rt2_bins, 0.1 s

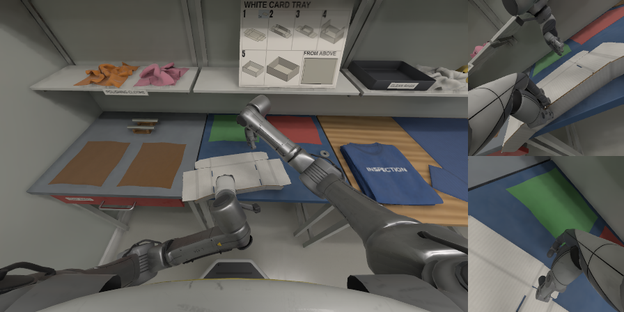R 679 -84 53, -45 -8 -89, 88 15 -46, 28, tips 15 20 122, 17 81 123, 7 47 80, -11 43 71. L 430 21 52, 20 3 -98, -97 -13 -20, 0, tips 17 -42 133, 24 -56 135, 6 -56 134, -11 -56 131. Base. Head 0 50. Camera 132 0 638, 64 0 -77, 0 -100 0

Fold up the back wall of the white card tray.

0 128 128 128 128 128 128 185 128 128 128 128 128 128 128 128 128 128 128 128 127 128 128 129 123 128 254 128 128 128 128 128 128 128 128 128 128 128 128 128 128 128 128 128
